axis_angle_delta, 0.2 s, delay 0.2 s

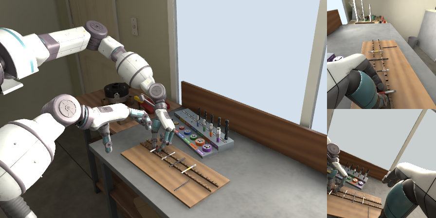R 578 162 282, 12 38 -92, 58 72 37, 119, tips 21 -14 152, 30 130 154, 6 130 154. L 517 482 31, -20 -45 -87, -95 31 5, 4, tips 21 -41 153, 24 -76 155, 9 -55 92. Base. Camera 1068 -556 790, -40 81 -44, 91 42 -5

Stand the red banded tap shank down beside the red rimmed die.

right position: 0.0 0.0 0.0; thumb: 0.0 0.0 0.0; index: 0.0 0.0 0.0; middle: 0.0 0.0 0.0
left position: 0.0 0.0 0.0; rotation: 0.12 0.12 -0.99 0.1; gripper: 0.0; thumb: 0.0 -0.5 0.0; index: 0.0 0.3 0.0; middle: 0.0 0.0 0.0
base: 0.0 0.0 0.0
